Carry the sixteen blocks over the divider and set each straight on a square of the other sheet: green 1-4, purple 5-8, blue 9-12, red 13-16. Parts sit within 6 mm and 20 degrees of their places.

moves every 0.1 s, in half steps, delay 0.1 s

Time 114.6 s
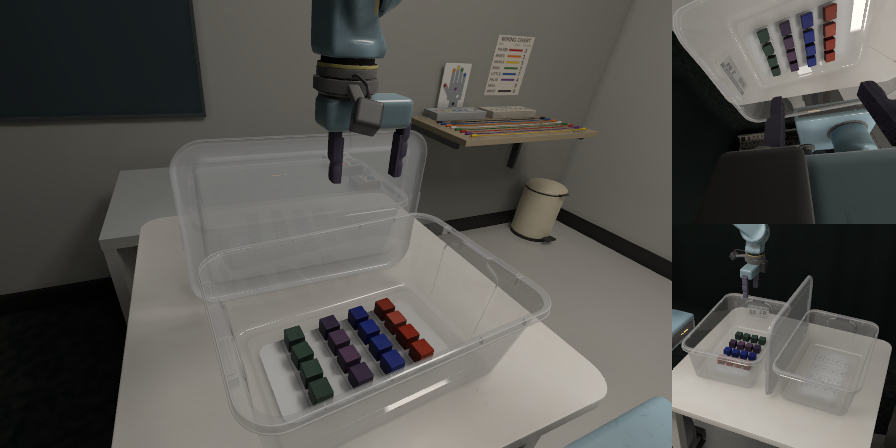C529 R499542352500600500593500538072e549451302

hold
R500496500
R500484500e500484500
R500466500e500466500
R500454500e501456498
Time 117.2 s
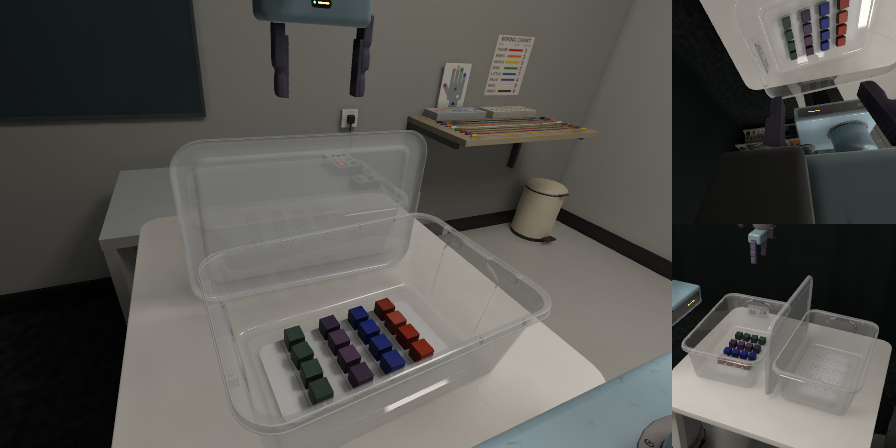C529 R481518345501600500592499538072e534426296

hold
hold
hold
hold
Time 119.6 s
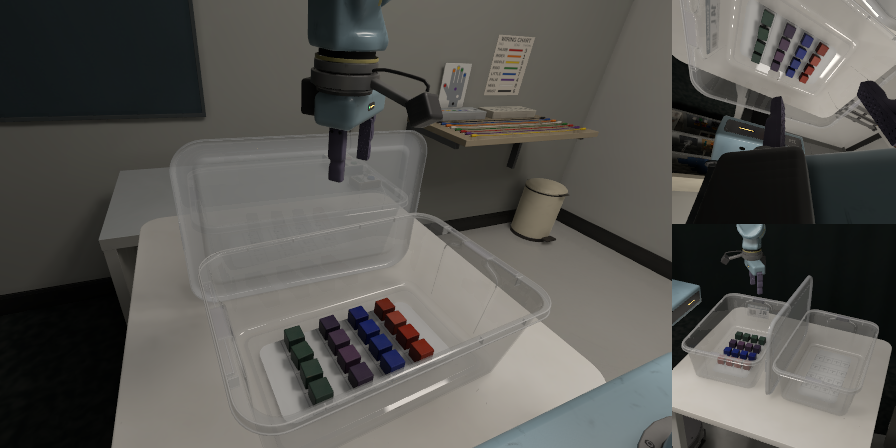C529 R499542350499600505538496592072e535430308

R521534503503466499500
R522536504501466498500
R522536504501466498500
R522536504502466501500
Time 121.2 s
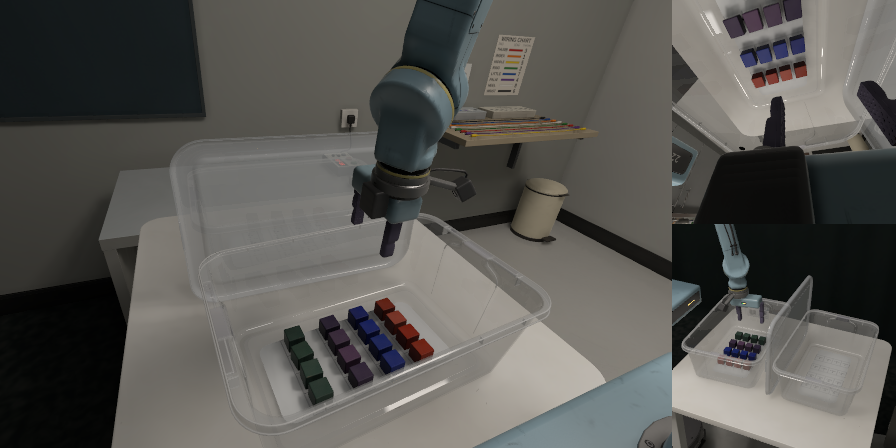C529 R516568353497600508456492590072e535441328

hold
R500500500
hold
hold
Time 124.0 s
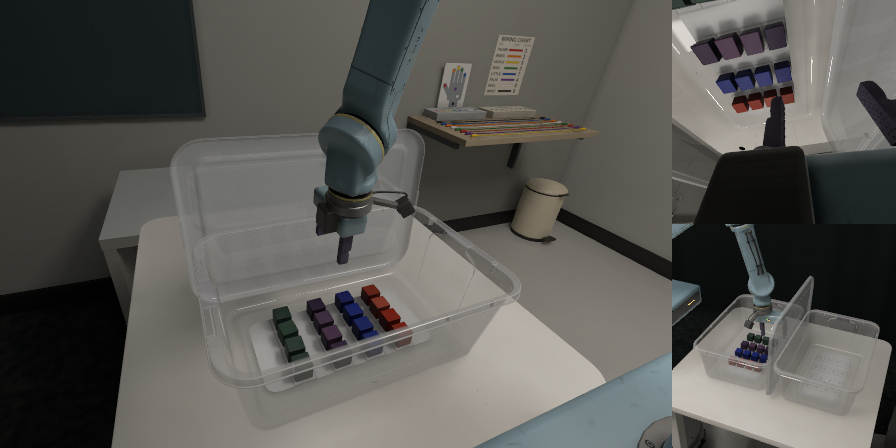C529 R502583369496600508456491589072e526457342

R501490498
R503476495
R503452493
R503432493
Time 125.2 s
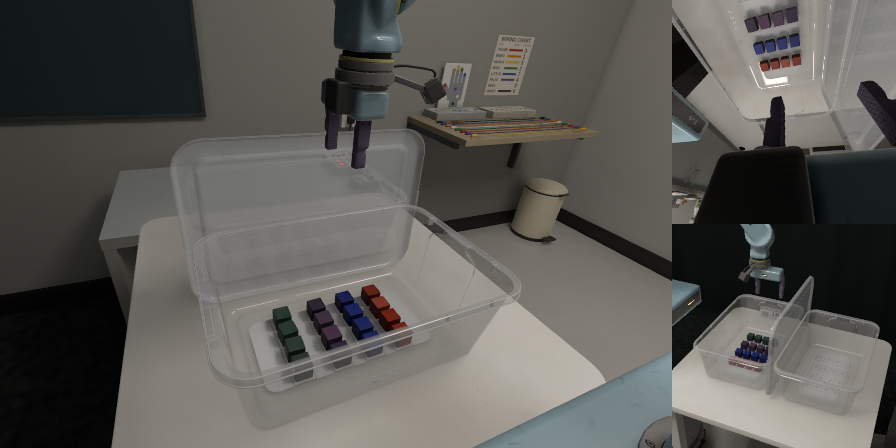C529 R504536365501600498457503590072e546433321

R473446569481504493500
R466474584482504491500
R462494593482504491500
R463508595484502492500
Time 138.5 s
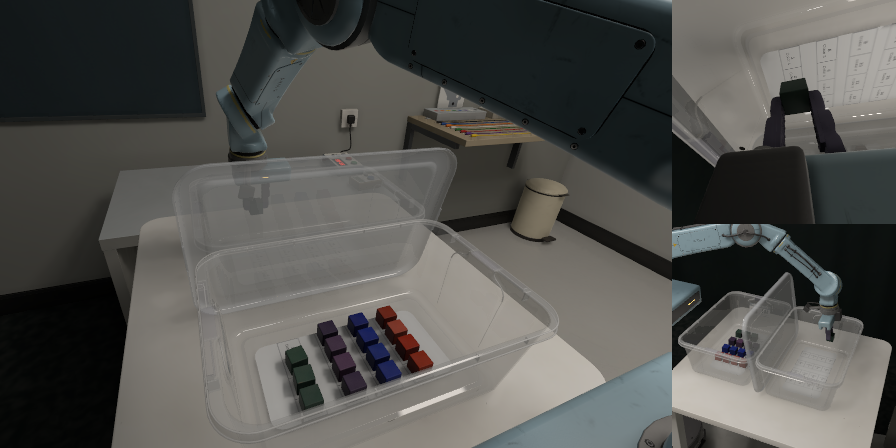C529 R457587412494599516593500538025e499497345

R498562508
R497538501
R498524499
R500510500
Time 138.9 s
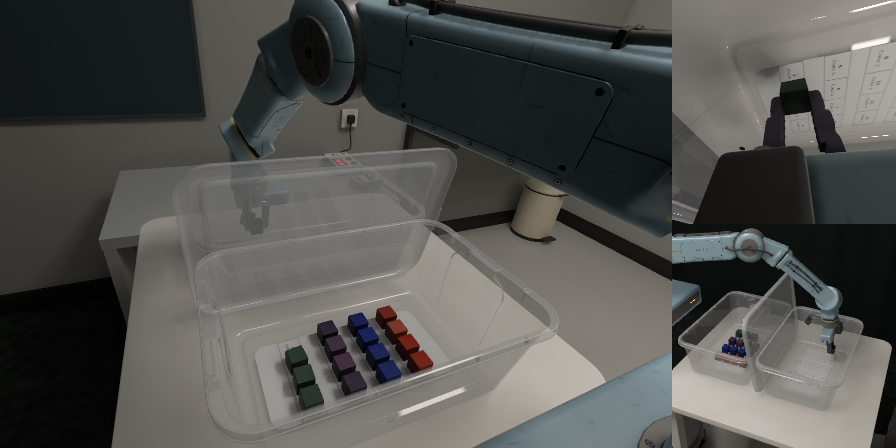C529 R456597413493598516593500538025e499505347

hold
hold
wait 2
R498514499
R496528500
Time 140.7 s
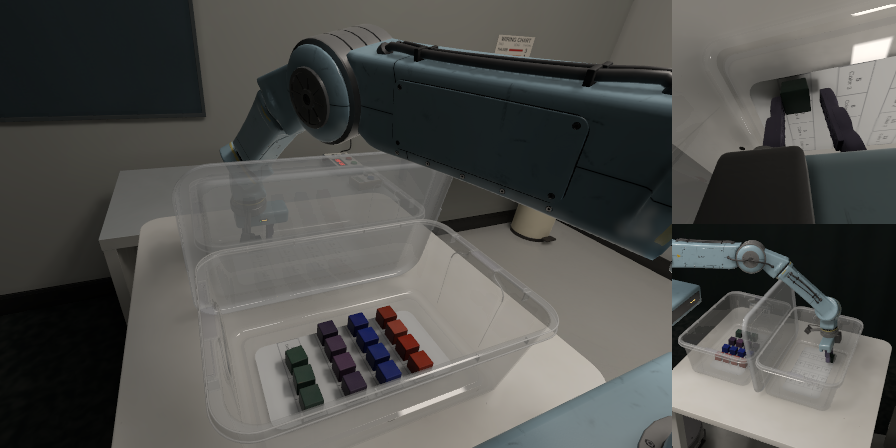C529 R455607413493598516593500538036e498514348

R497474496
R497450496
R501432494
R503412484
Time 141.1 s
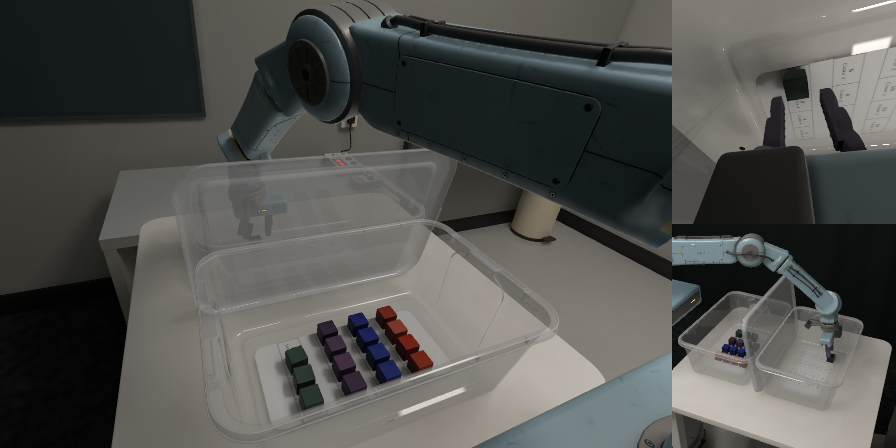C529 R455595412493598516593500538036e498505346

R508398475
R511390468
R516390463498498499500e508396460
R516396457496498498500
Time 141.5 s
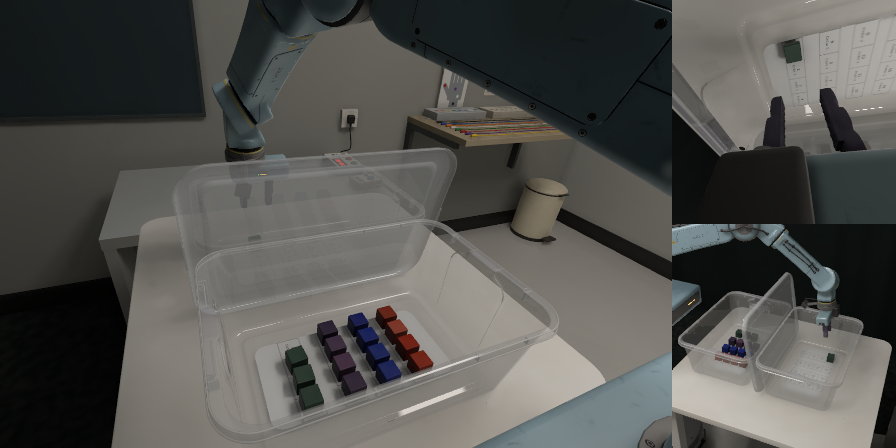C529 R458574406493598516592500538036e500482339

R516398452496498498500
R520402445496498498500
R523406438495498497500
R526414433495498496500
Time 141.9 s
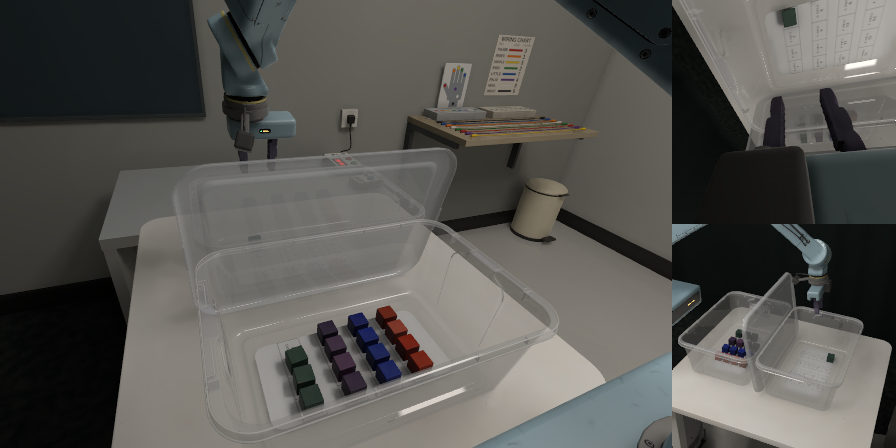C529 R462553394494599513592500539036e504462329

R527420426495498496500
R531428417495498497500
R534434412495496497500
R536448407495496497500
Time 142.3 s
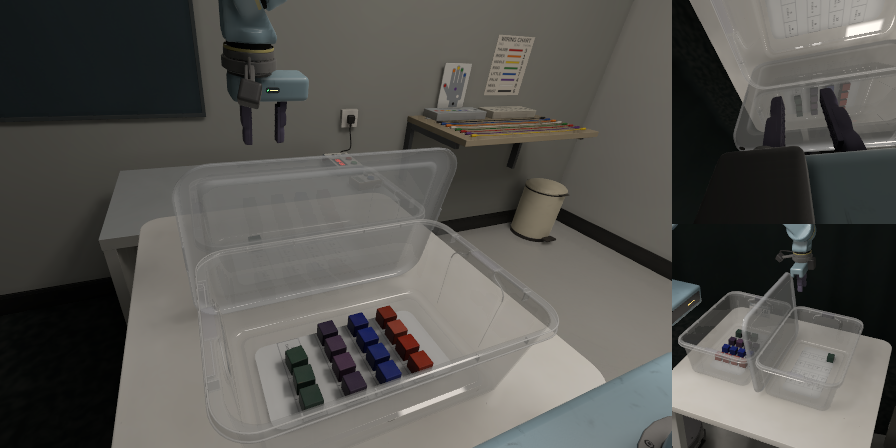C529 R469537377495599510591500541036e512445315

R538462403495496497500
R540486399493496497500
R538512398493496497500
R532550416494498495500
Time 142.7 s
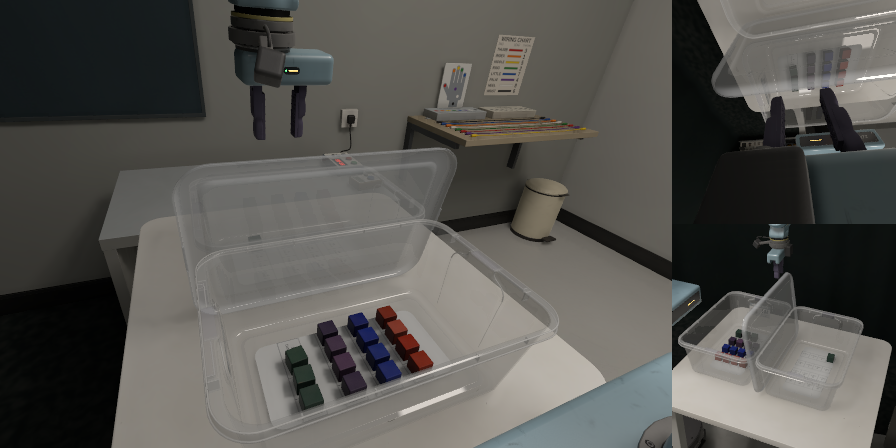C529 R477533355497600506590500544036e521434302

R525582434494498495500
R516602452495496497500
R512606466496498498500
R511608472496498498500
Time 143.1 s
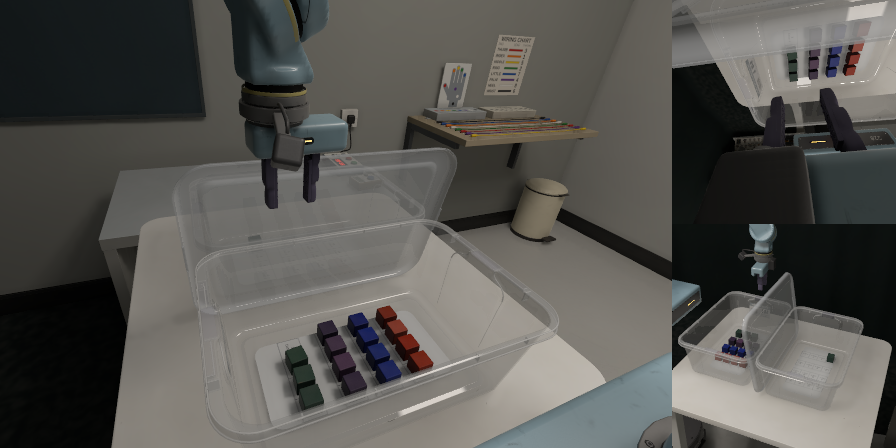C529 R481553344499600503589500545036e515438305

R510610474
R509608478498500499500
R507610481498500499500
R504604487
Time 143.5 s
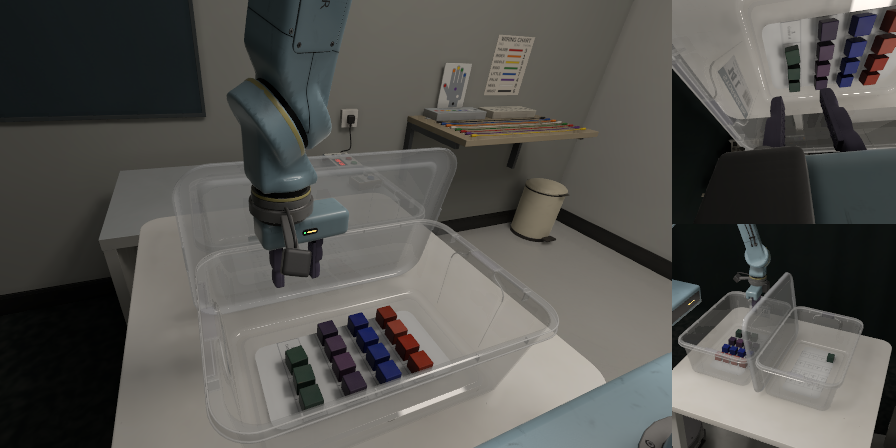C529 R483578339500600501589500546036e504452315

R505596489
R502576492
R501556498
R500534500
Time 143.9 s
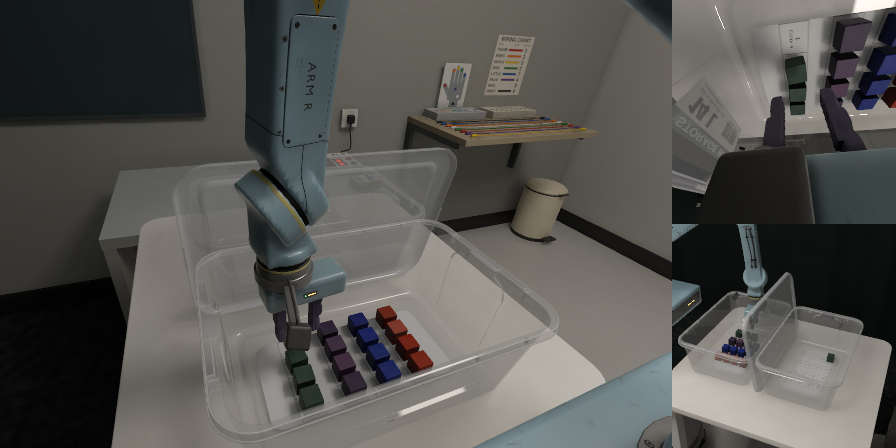C529 R483595337500600501589500546036e497465323

R501520498
R500508500
hold
hold
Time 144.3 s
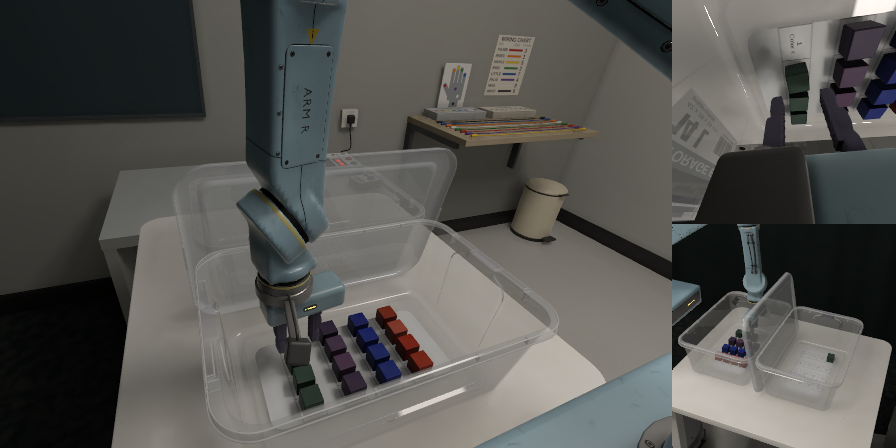C529 R483598337500600501589500546036e496467324

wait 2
R500514500498500499500
R500526500
R502536501
R502536501
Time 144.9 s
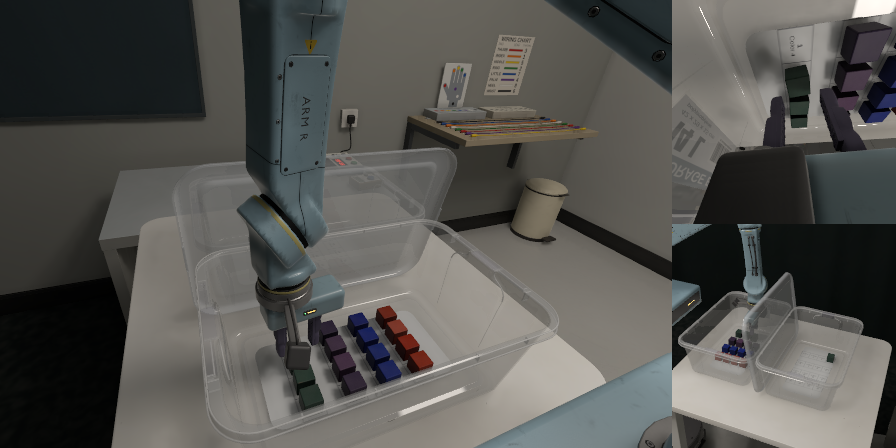C529 R483601337500600500589500546036e495472326

R502528501
R502516501
R502508501
hold
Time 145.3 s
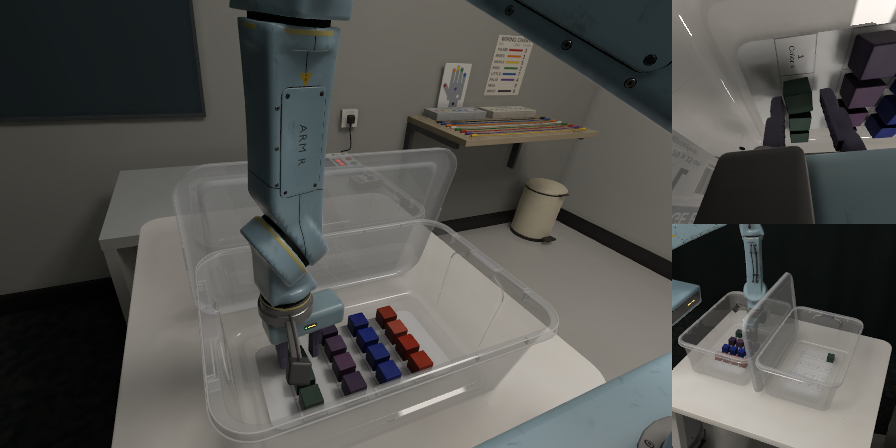C529 R484607338500600500589500546036e494476328

hold
hold
R500500500500500500464
hold
hold
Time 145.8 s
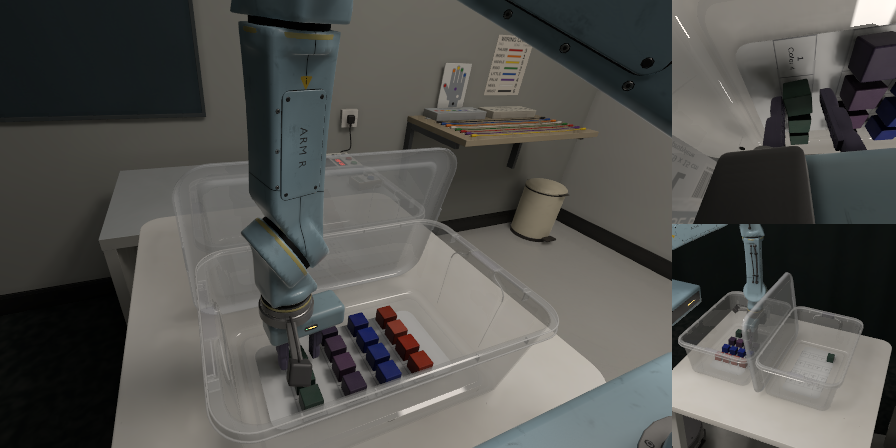C529 R484607338500600500589500546026e494476328

hold
hold
hold
hold
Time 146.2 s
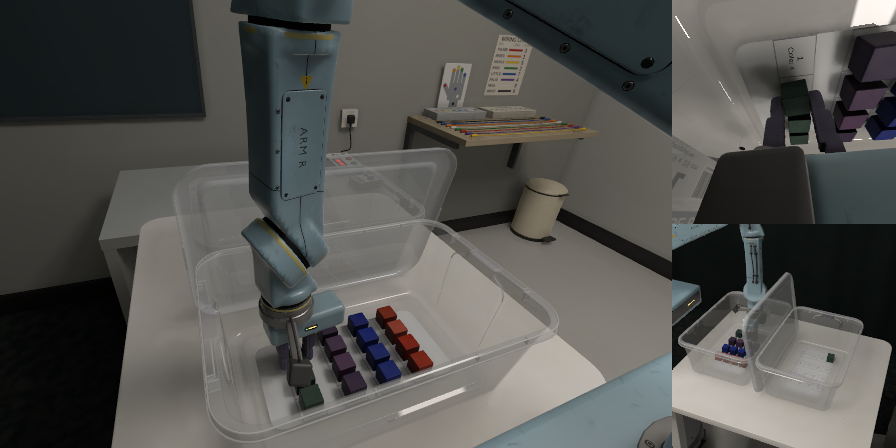C529 R484607338500600500589500546025e494476328

hold
R500490500
R500478500
R500464500
R500452500
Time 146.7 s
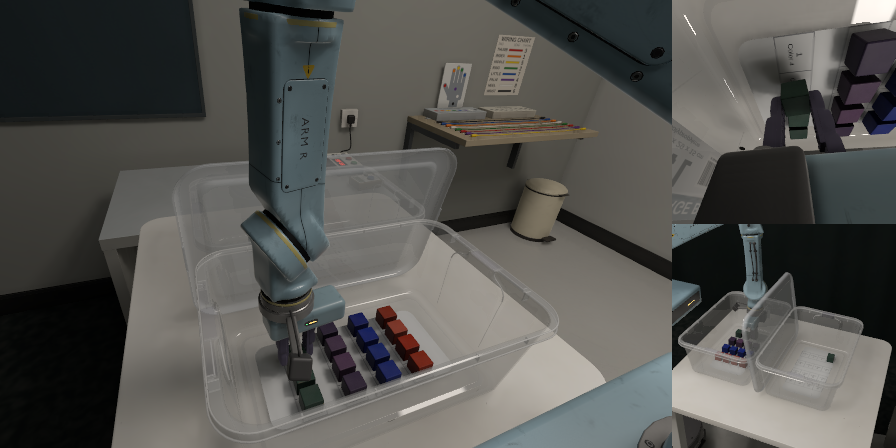C529 R484603338500600500589500546025e495472326

R502430501
R500412504
R499400506
R497396507
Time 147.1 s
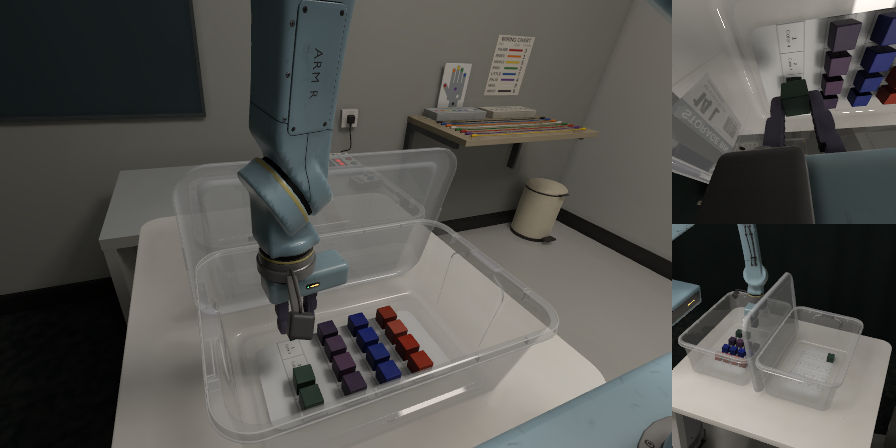C529 R484585338500600500589500546025e502457319

R495390511498502499500
R495394515
R493394519
R493396519500502500500e544450455
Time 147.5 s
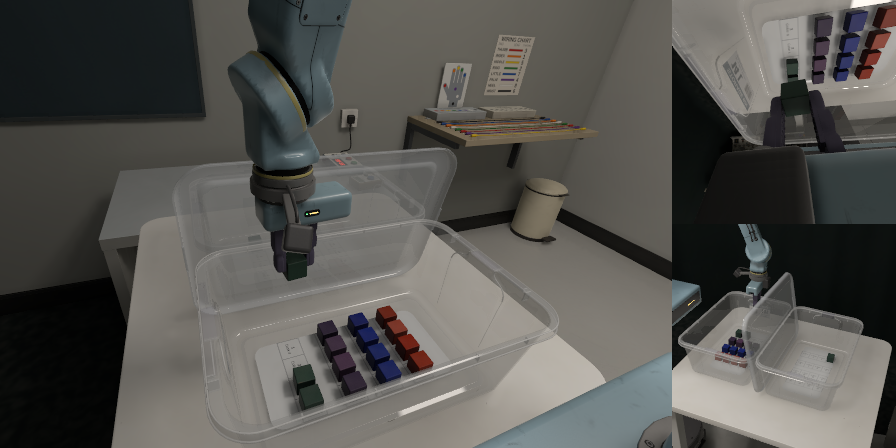C529 R483561341500600499589500545025e512441308

R492394521e542456458
R490396524500502500500
R486400538
R480408550500502500500
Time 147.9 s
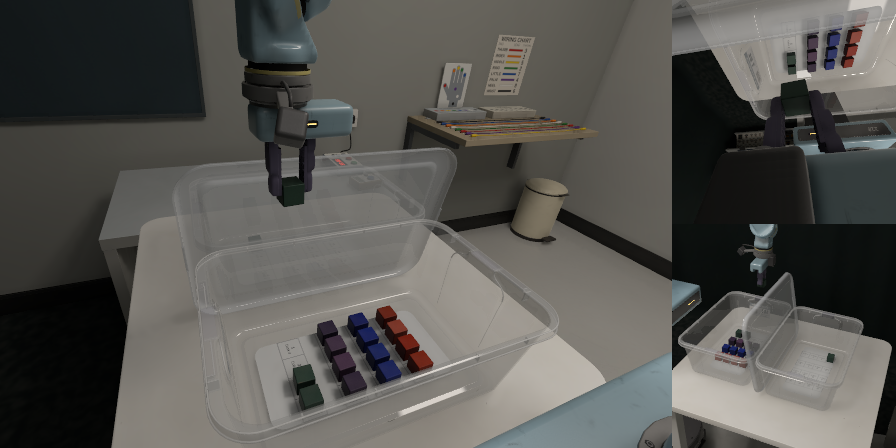C529 R481538347500600500590500544025e521433301

R473430569500504500500
R467458586500504500500
R463498595500504500500
R463530595500504500500
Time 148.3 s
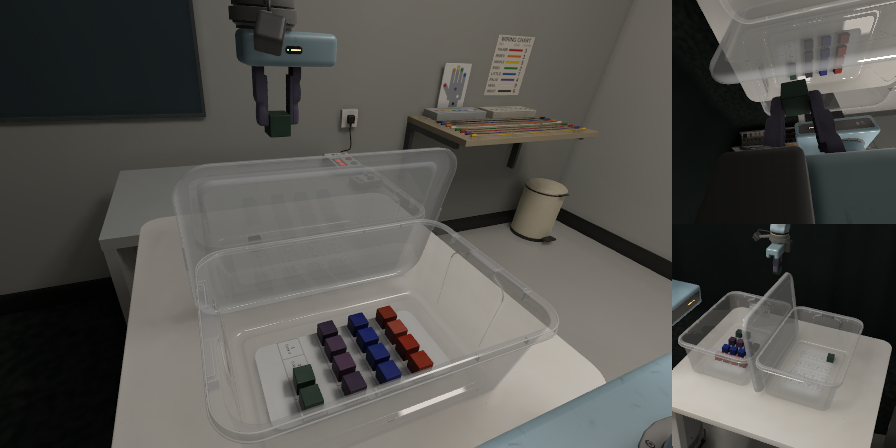C529 R473529366500600500591500541025e519438308

R466554588
R469570583500502500500
R471582573502504501500
R474586567
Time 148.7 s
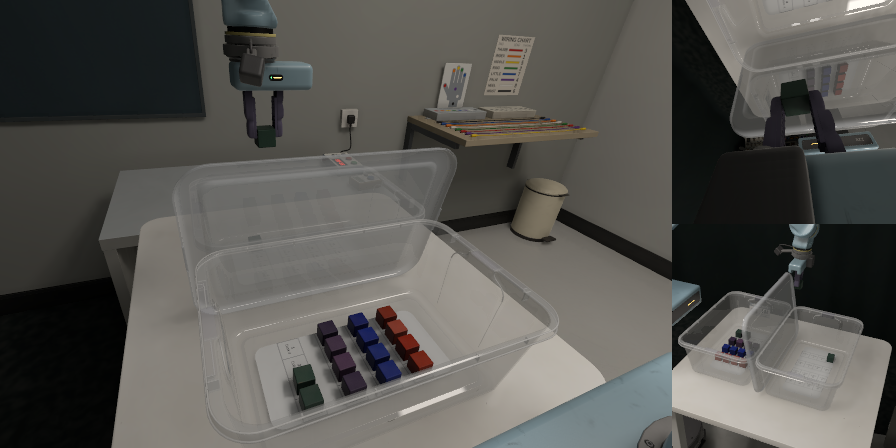C529 R468541382501600500592499539025e509453323

R477590562501502503500
R477596560499502502500
R480598555
R480602550502502501500
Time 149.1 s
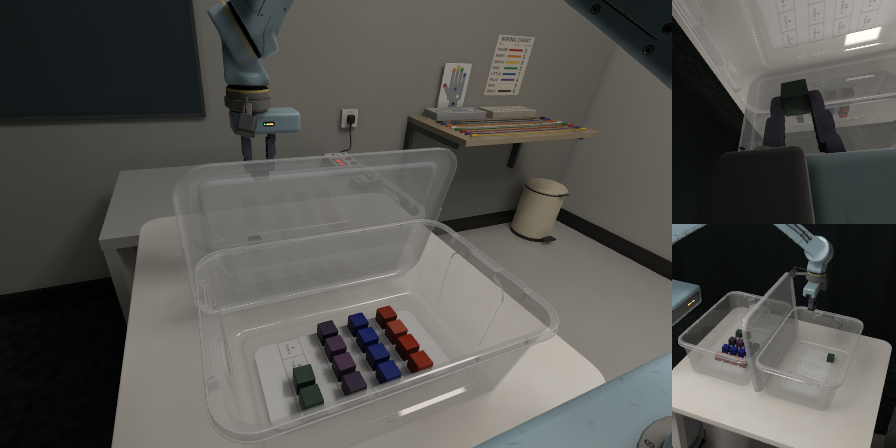C529 R462563396500600499592500538025e503471335

R482604547
R484602541502502501500
R487600536
R491596529
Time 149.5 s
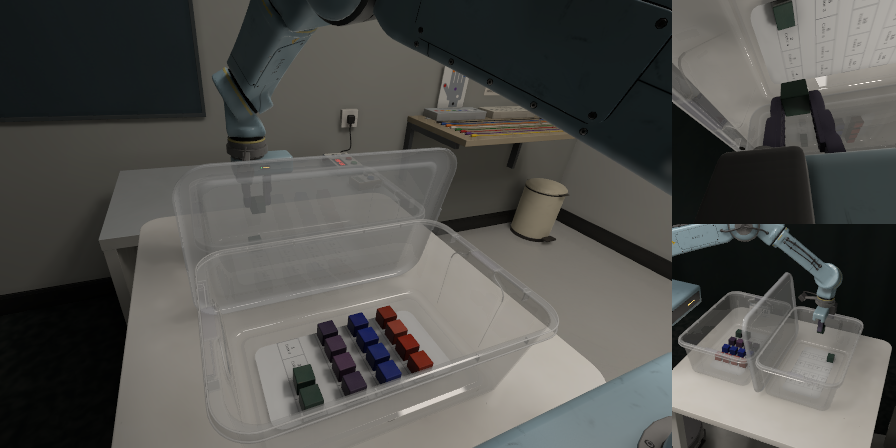C529 R459582404500600500593500537025e500493344

R494582517
R497562507
R499540502
R502524501
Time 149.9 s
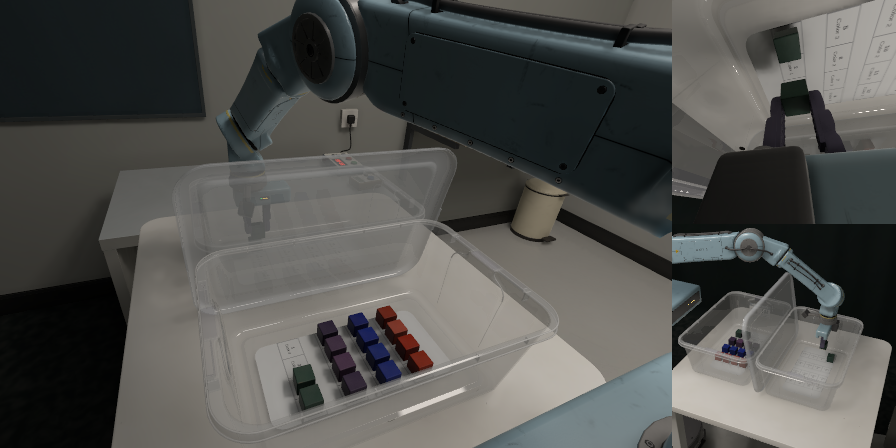C529 R458595406500600500593500537025e499505347

hold
R500504500
hold
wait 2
R498514499
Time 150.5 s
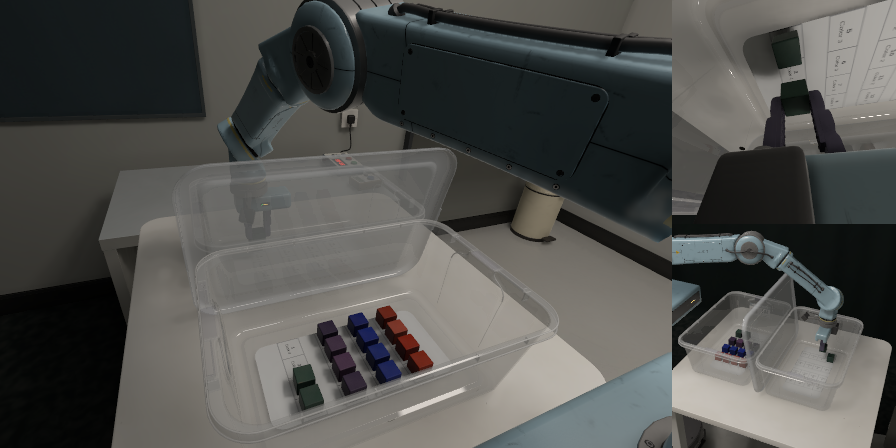C529 R459597406500600500593500537025e499506347

R499528497
R499536497
R501538498
R500530500
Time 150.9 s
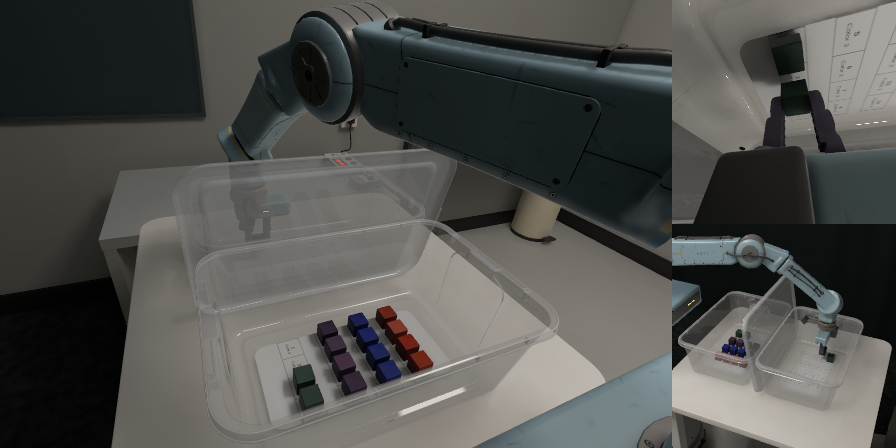C529 R458603406500600500593500537025e499512348

R499516502
R500508500
R500504500498500499511
hold
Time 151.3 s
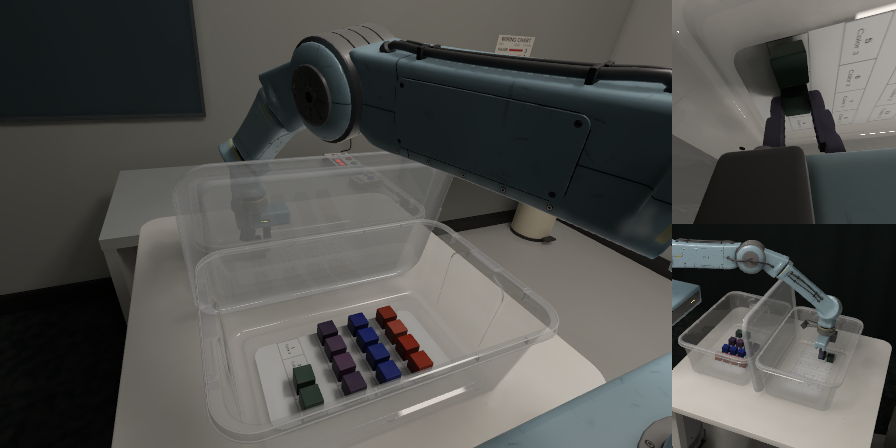C529 R458606406500600500593500537025e499515348

hold
hold
hold
hold
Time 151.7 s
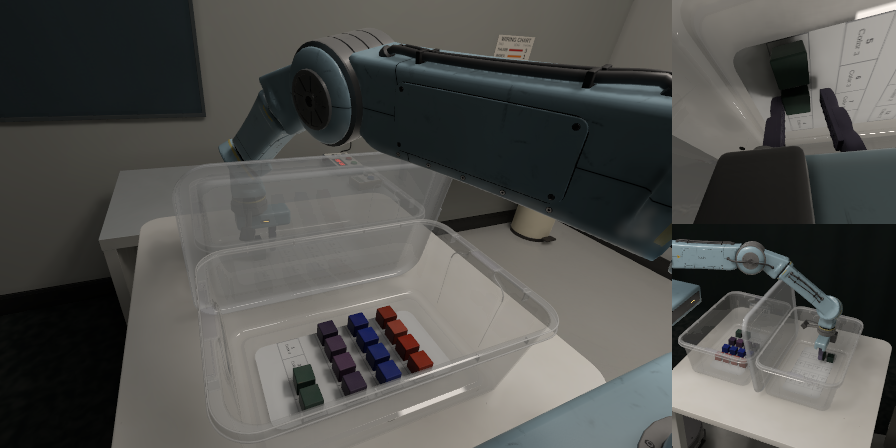C529 R458606406500600499593500537036e499515348

R498490499
R496474498
R497450496
R501430494
R505414485
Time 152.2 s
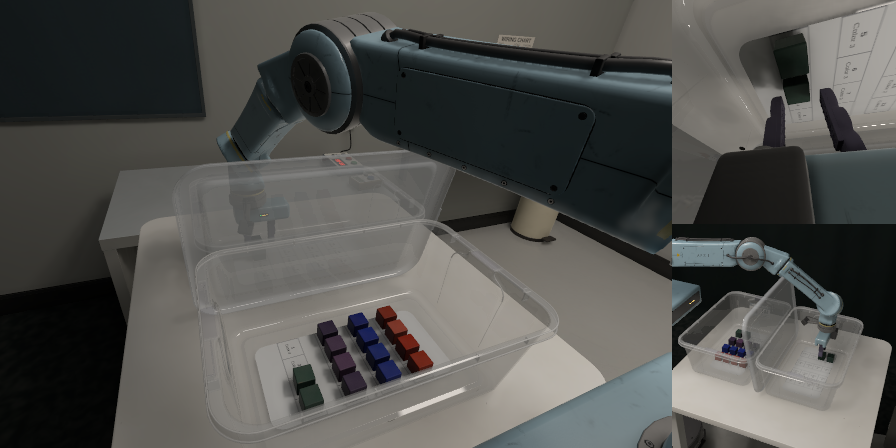C529 R458599405500600499593500537036e499506347

R507400477
R510394469e504394464
R513394464e506398461
R515398460498502499500e513404460
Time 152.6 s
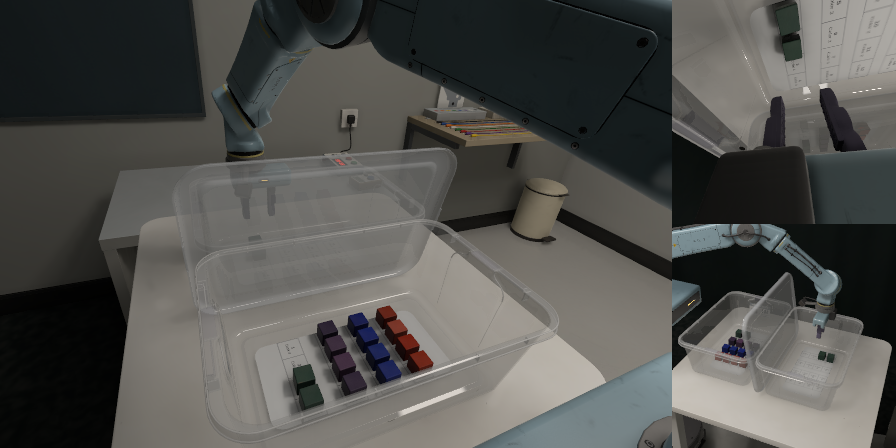C529 R460577400500600500593500537036e500483340

R516400457e516408457
R520400450496500498500
R521406443496500498500
R523412438
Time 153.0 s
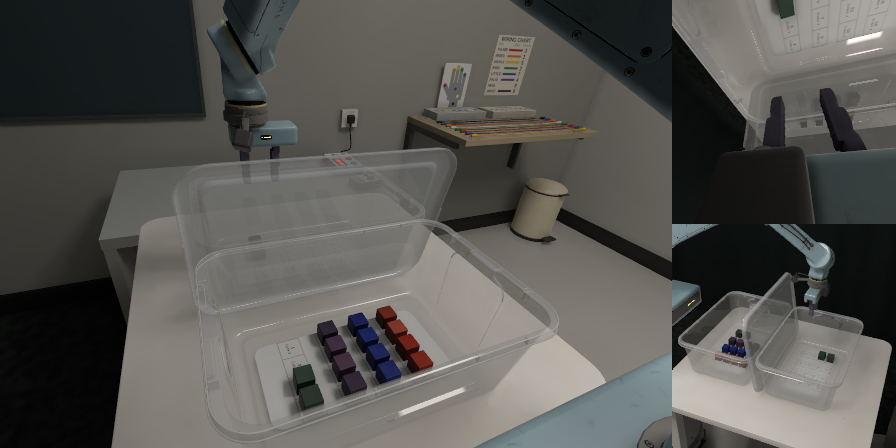C529 R464556390500600498593500536036e504464330

R526416433496500498500
R529422427496502498500
R529430421496502498500
R533442409496500498500
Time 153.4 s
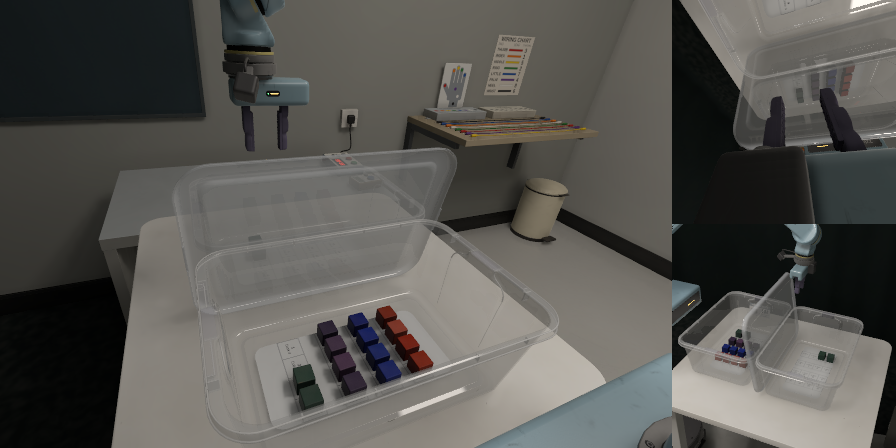C529 R469538375501600497594501535036e512446317

R537462405495500497500
R539500406495502497500
R536534408
R529566423496502498500
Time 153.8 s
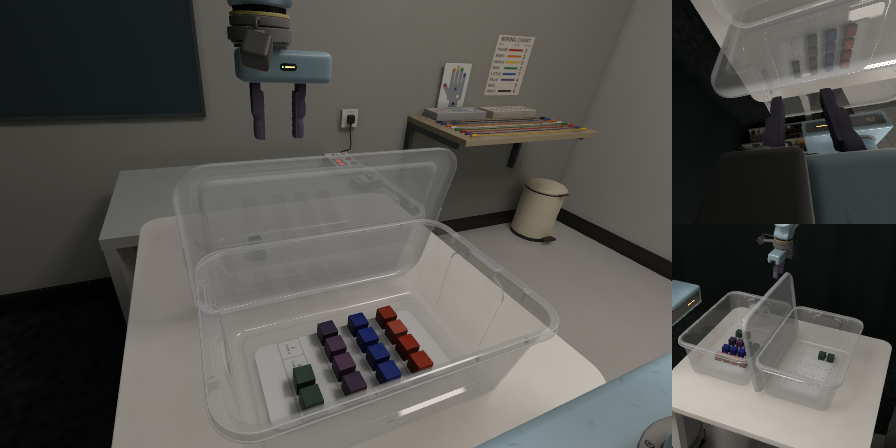C529 R477534355501600494594501534036e519436305

R522584440496502498500
R519594451496500498500
R516598457496500498500
R515602460
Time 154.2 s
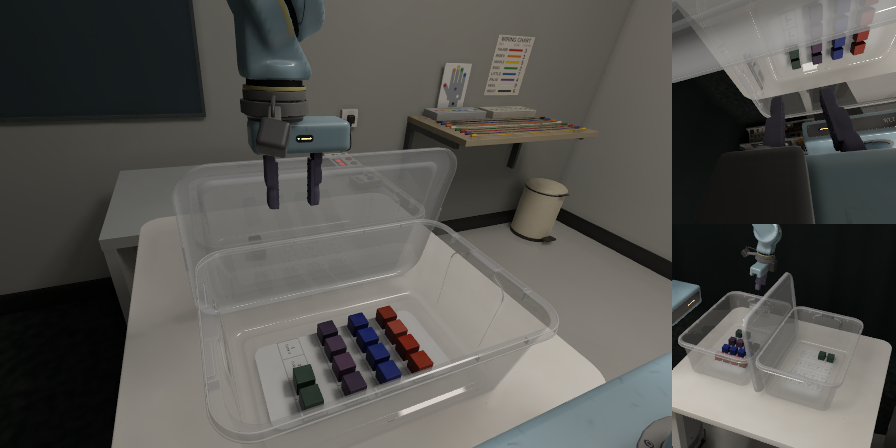C529 R482553342502600492594501534036e514440307

R513604464
R515604465
R513604469498502499500
R510600476
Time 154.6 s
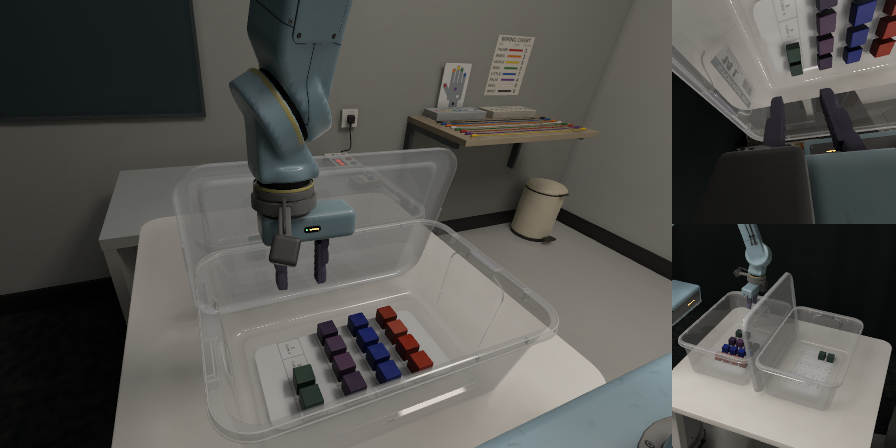C529 R485575334503600491594500533036e504452315

R508596479
R506576487
R503556495
R500534500
